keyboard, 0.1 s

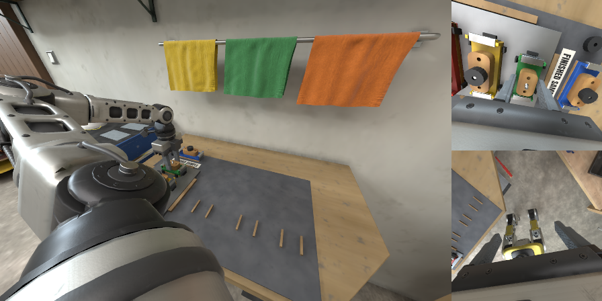R 255 150 -38, 0 100 0, 56 0 -83, 110. L -216 377 494, 0 100 0, 37 0 93, 44. Base. Head 56 32. Camera 431, 0 54 84, 100 0 0

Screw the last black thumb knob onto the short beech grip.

L> r9
